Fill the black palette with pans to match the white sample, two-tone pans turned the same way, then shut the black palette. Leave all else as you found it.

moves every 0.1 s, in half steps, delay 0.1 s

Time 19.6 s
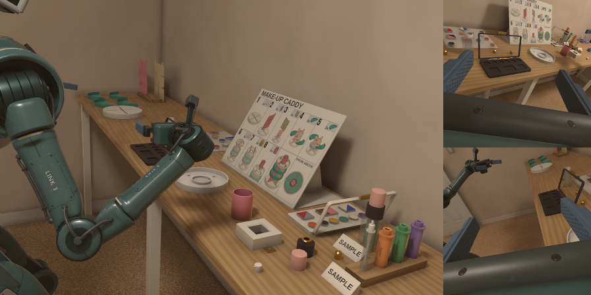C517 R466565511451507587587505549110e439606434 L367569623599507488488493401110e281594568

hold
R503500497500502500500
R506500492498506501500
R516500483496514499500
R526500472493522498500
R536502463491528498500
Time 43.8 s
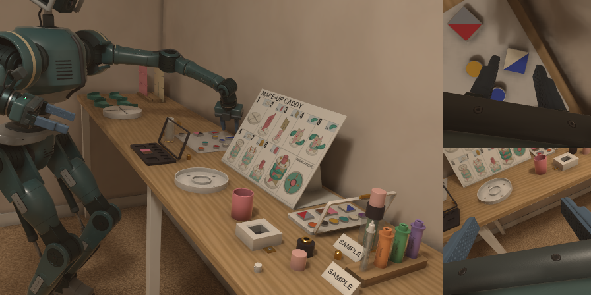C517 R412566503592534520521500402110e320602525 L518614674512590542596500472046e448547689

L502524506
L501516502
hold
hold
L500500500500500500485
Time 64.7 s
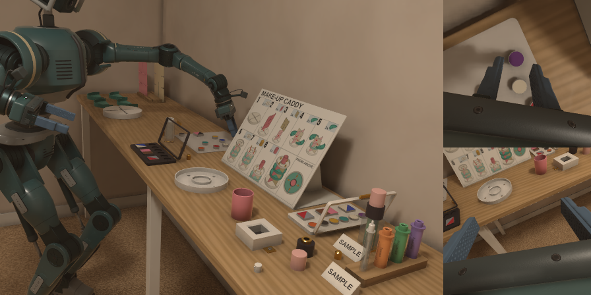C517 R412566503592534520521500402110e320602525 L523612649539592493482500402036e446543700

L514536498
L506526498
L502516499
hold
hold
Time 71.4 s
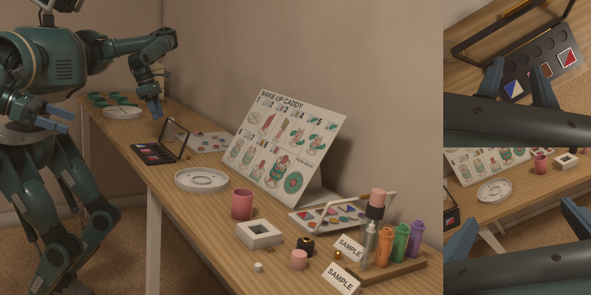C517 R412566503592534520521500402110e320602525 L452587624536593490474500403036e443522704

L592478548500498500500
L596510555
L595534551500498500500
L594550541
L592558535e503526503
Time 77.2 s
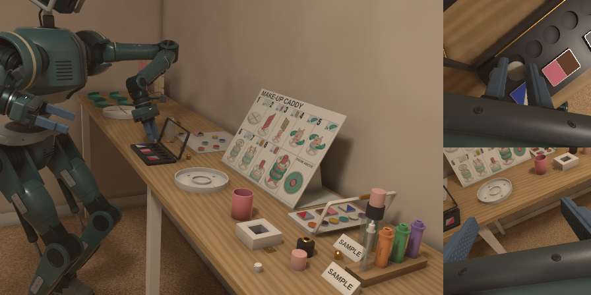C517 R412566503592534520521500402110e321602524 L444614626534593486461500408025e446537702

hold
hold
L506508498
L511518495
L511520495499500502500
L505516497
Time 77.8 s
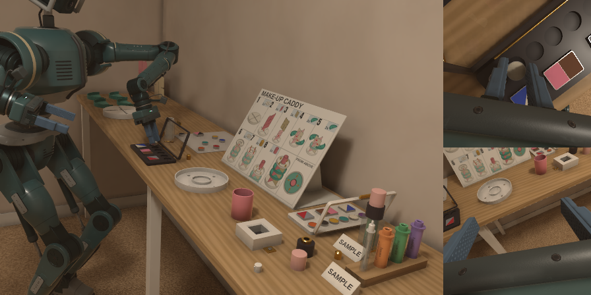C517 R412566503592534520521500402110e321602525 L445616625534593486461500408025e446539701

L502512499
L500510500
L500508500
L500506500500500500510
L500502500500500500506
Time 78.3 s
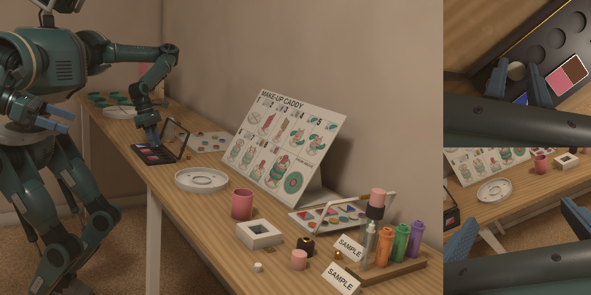C517 R412566503592534520521500402110e321602525 L446619625533593485461499408025e446541701

hold
hold
L500500500
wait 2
L500492500
L498482501500500500505
L493464496
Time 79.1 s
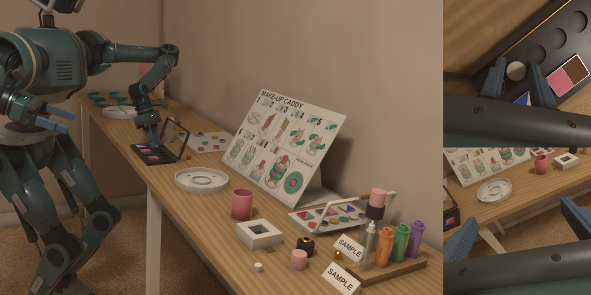C517 R412566503592534520521500402110e321602525 L446618625533593485461499408031e446540701

L486448493500498500500e500466494
L486426495500496500500e498452499
L495410503501496502500e490446509
L508402514501494502500e483446528
L523400525501494502500e474448542
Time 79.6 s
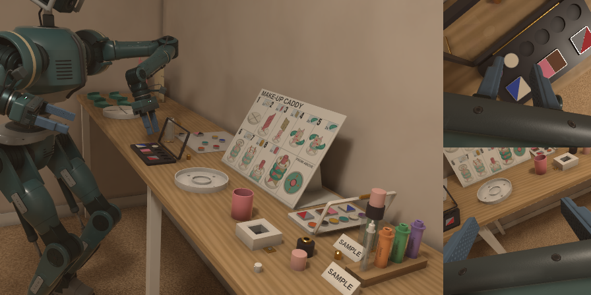C517 R412566503592534520521500402110e320602525 L444600625533593486464499407036e444528704

L541408537501494502500e467456554
L560424544501494502500e466474557
L578456549502494501500
L589490553502496501500
L593518552501494502500
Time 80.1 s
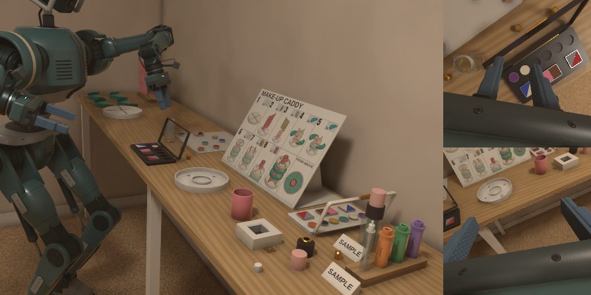C517 R412566503592534520521500402110e321602525 L458582635533594489469500405036e436524717

L590536550500494500500
L587550547502494499500
L582560542502494499500
L571570535500494500500e506526498
L559576526500496500500e510526491
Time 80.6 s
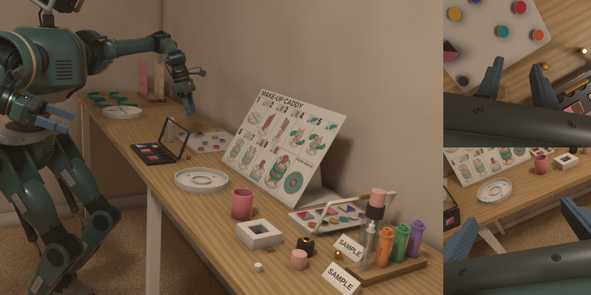C517 R412566503592534520521500402110e321602525 L481594647532594491474500404036e436531721

L539570514502496499500e513526486
L523562508e511524487
L513542503499498498500e506516492
L506526500e503508495
L502512499
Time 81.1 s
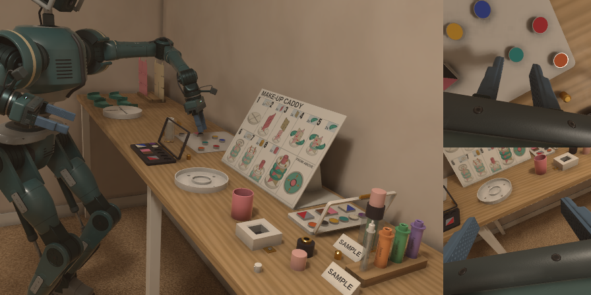C517 R412566503592534520521500402110e320602525 L489609650532594492476500403036e438536718

hold
hold
hold
L512518497
L519534495501498502500
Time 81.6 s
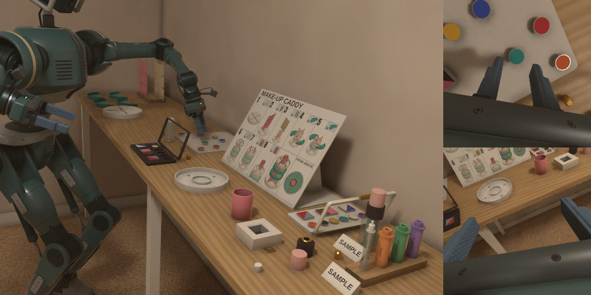C517 R412566503592534520521500402110e321602525 L489610650533594492476500403036e438537718

L519542495
L514536498
L506526498
L502516499
hold
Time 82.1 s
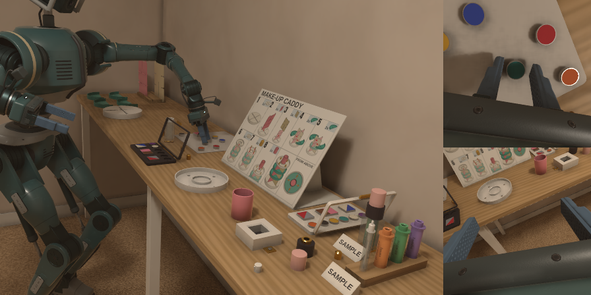C517 R412566503592534520521500402110e321602525 L493619649532595493477500403036e440540714

hold
hold
L500500500500500500485
hold
hold
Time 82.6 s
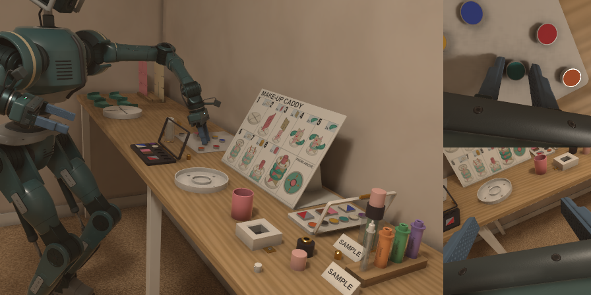C517 R412566503592534520521500402110e321602525 L493619649532595493477500403025e440541714

hold
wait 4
L500492500
L500480500
L498462499500502500500
L493446496
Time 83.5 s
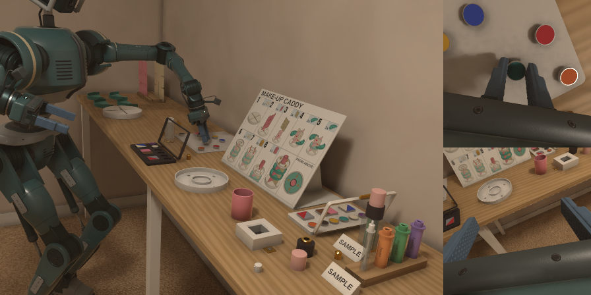C517 R412566503592534520521500402110e321602525 L493617649532595493477500403025e440540715

L482424488500504500500
L470412481500504500500e491458511
L451412474500506500500
L437416465500506500500
L424426456500506500500
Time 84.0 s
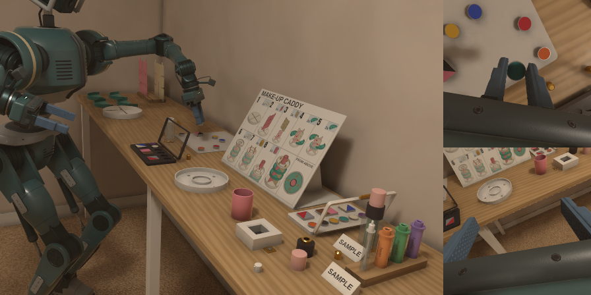C517 R412566503592534520521500402110e321602525 L483594643532594491472500404025e438530718

L419438452500506500500
L412452449501506502500
L409464446e511466470
L408488442501504502500
L411514439500506500500
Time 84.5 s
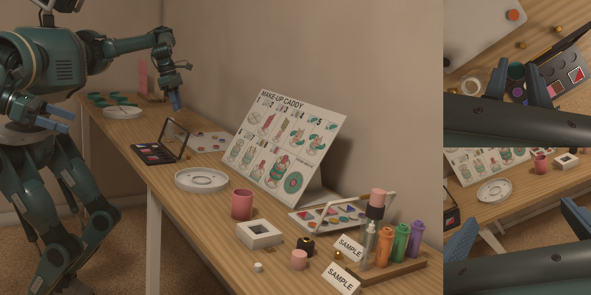C517 R412566503592534520521500402110e321602525 L460583630531594490468501405025e440522711

L427550445498508501500
L448580454498506501500
L473598468500506500500
L490598478500506500500e519546462
L500586485e513540472
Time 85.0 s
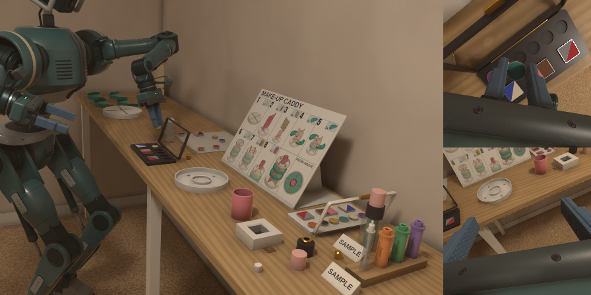C517 R412566503592534520521500402110e321602525 L448602620531594488463501407025e446530698

L501568489500504500500
L500546494
L499528496
L499512498
hold
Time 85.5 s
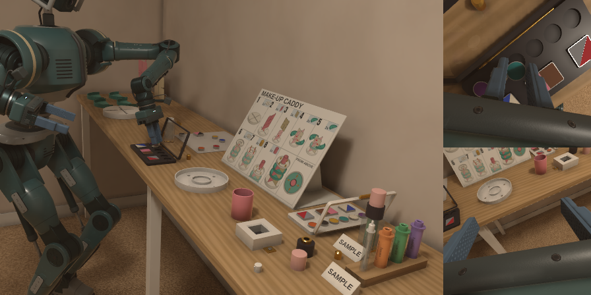C517 R412566503592534520521500402110e320602525 L448614618530594488461500408025e448536694

hold
L506510498498500501500
L511518495
L512520497499500502500
L505516497
L502512499
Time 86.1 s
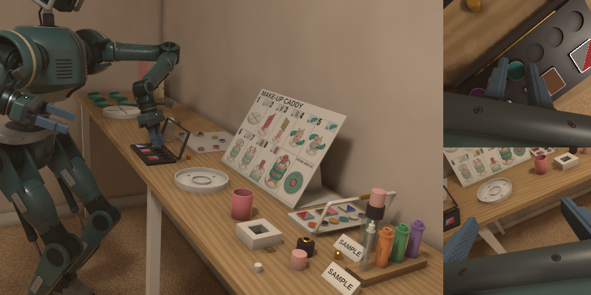C517 R412566503592534520521500402110e320602525 L450617617529595487461499408025e448539694

L500510500
L500508500
L500506500500500500510
L500502500500500500506
hold
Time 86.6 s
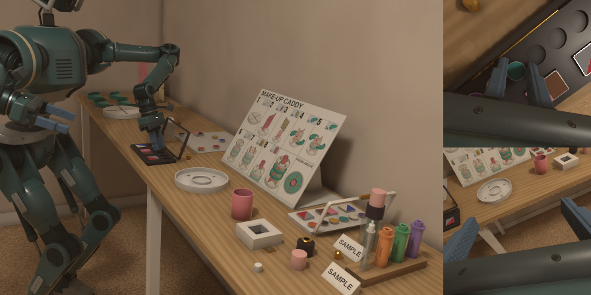C517 R412566503592534520521500402110e320602525 L450619617529595486461499408032e448540694

hold
hold
hold
L500492500
L498480501500500500505
L491462498
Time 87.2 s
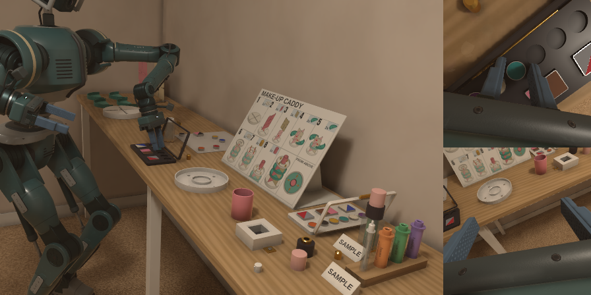C517 R412566503592534520521500402110e320602525 L449617617529595487461499408035e448539694

L487446497500498500500e498466501
L488424503500494500500e494452510
L495408514500494500500e489448520
L507398527500494500500e481446538
L519398540500494500500e474448557
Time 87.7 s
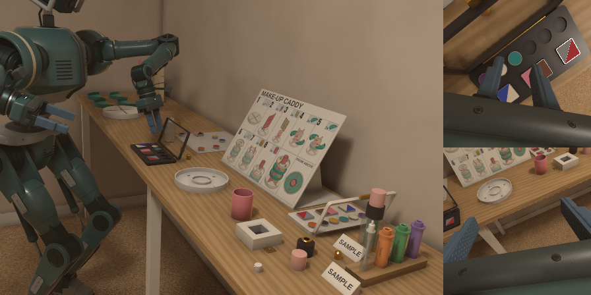C517 R412566503592534520521500402110e321602525 L448597620530595488465499406036e445527699

L533410553500492500500e467458569
L550424563500492500500
L565462572502494499500
L577496577502494499500
L578530574502494499500
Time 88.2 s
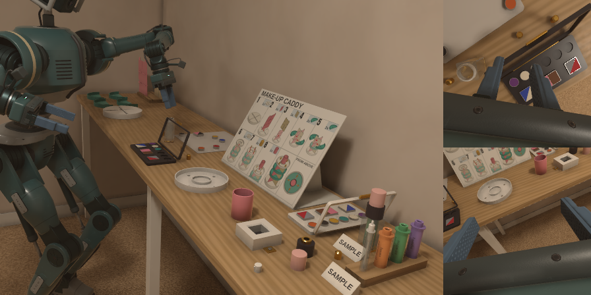C517 R412566503592534520521500402110e321602525 L462582636531594490470499404036e437523717

L578546572499492498500
L574554573499492498500
L574554573501492498500e480528534
L570556574502494499500e483524528
L568556575500494500500e483520523
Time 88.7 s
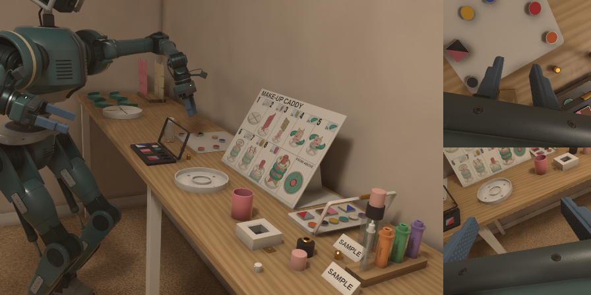C517 R412566503592534520521500402110e320602525 L482595655532594492477500403036e431532727

L565556573499494498500
L561552566501494498500
L550544555501494498500
L539534543
L527524530500498500500
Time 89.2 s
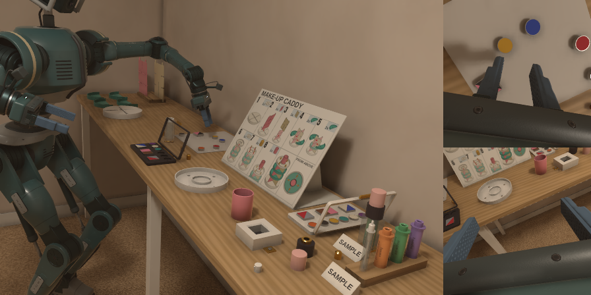C517 R412566503592534520521500402110e321602525 L496608671534594494481500402036e430537729

L517514518500498500500
L508506506
hold
hold
L510516499
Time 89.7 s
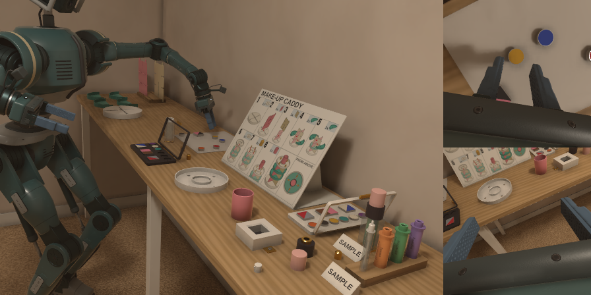C517 R412566503592534520521500402110e321602525 L499610673534594494482500402036e430538729

L520532499
L522542496
L515536496
L506526500
L502514501
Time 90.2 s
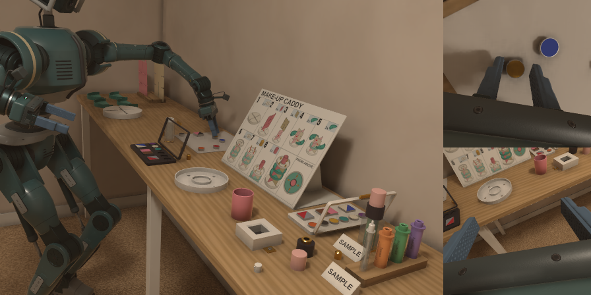C517 R412566503592534520521500402110e321602525 L503618672534594494482500402036e433541725

L500506500
L499502498
hold
L500500500500500500485
hold
hold
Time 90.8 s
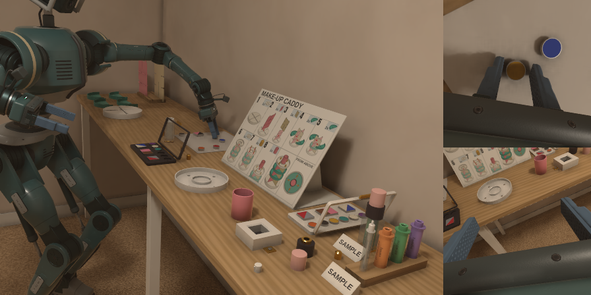C517 R412566503592534520521500402110e321602525 L503619672534594494482500402030e433541725

L500500500
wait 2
L500492500
L499482498
L495464495
L486452487500502500500e495478505
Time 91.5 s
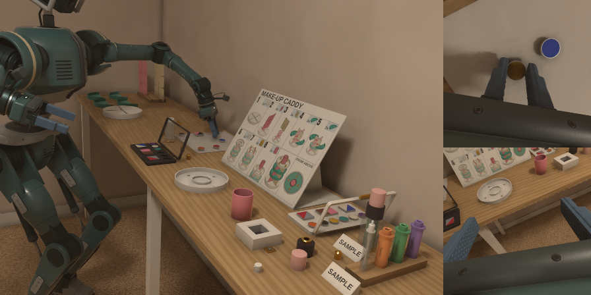C517 R412566503592534520521500402110e321602525 L502617672534594494482500402025e433540726

L471442469500504500500e492472508
L454442452500504500500e498474501
L441446441500506500500
L437448434500506500500
L433450429501506502500
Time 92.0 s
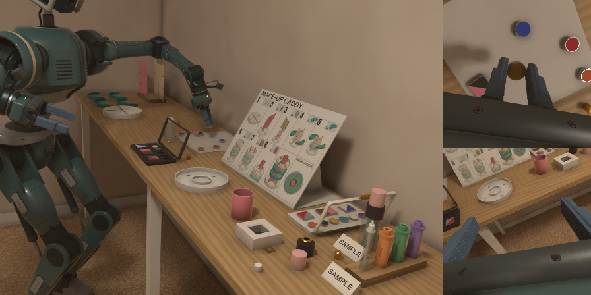C517 R412566503592534520521500402110e321602525 L492602662534594493478500402025e432534727

L433448427501506502500
L431448430501506502500
L434446431498506501500e515468471
L434446431498506501500e517464464
L434448431500506500500e520464457
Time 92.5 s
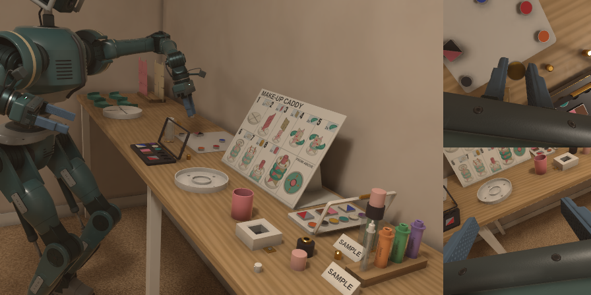C517 R412566503592534520521500402110e320602525 L474588644533594491473500404025e435526720

L431456428500506500500e523466446
L432470425500506500500
L438504424501506502500
L449542425501506502500
L464574435500506500500
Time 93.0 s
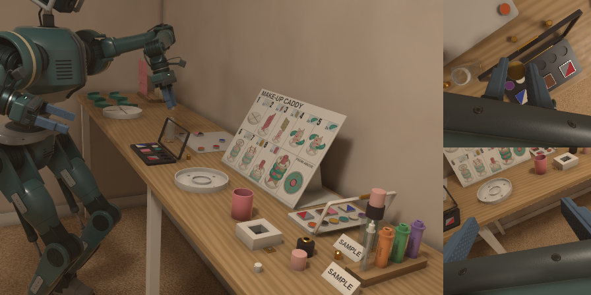C517 R412566503592534520521500402110e320602525 L456583625532594490468501405025e443522703

L476590449498506501500e526538437
L487594458498506501500e521542449
L494590464498506499500e517548454
L499578473499506498500e511544466
L499562482500504500500e507534473
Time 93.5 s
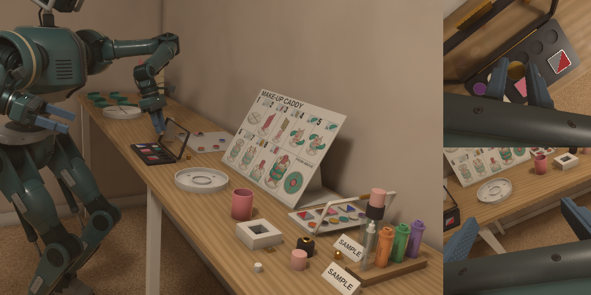C517 R412566503592534520521500402110e320602525 L452605612532594488463500407025e448533689

L501542489500502500500
L502526493
L501512498
hold
hold
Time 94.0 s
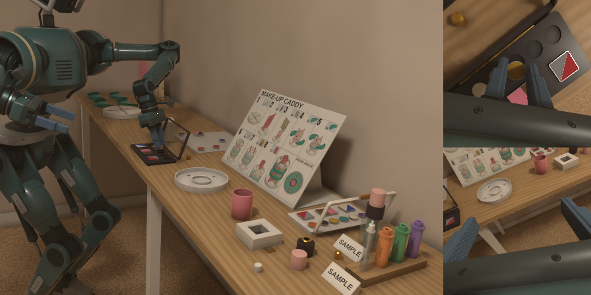C517 R412566503592534520521500402110e321602525 L452614610532594487462500407025e449536687

L500500500
L500502500
L506510498
L510520497499500502500
L508520498
L504516499
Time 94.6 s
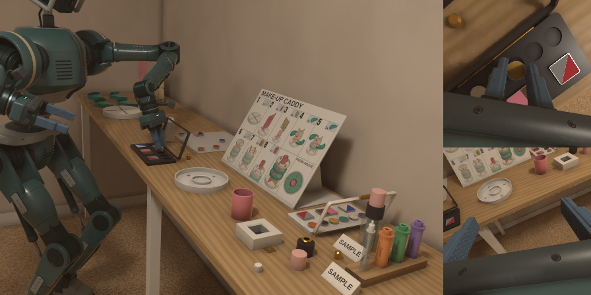C517 R412566503592534520521500402110e321602525 L453616610531594487462500407025e449538687

L502512499
L502510499
L500508500
L500504500500500500510
L500502500500500500506
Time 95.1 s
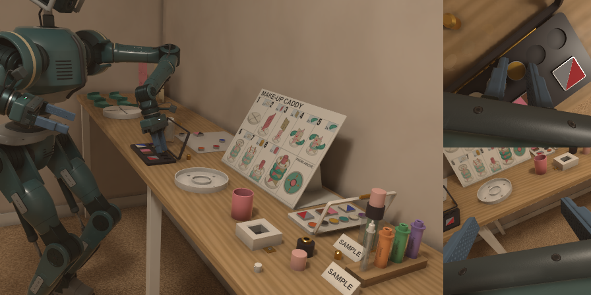C517 R412566503592534520521500402110e321602525 L453619610531594487462499407025e449540686

L500502500
hold
hold
hold
L500492500
L498482499500502500505
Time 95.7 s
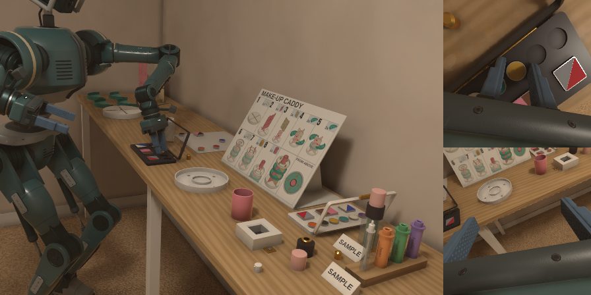C517 R412566503592534520521500402110e321602525 L453619610531594487462499407031e449540686

L493466498500504500500
L487450499500506500500
L484430509501510502500e494456522
L485418521501514502500e489446534
L491410538500516500500
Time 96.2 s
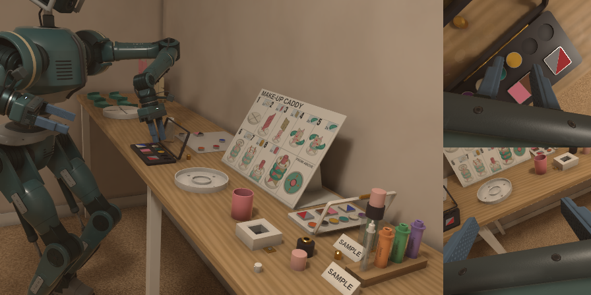C517 R412566503592534520521500402110e321602525 L450604611529594484455499411036e448531691

L497410551500516500500
L504416561502516501500
L510422568502518501500
L515438579501518502500
L520454588501516502500
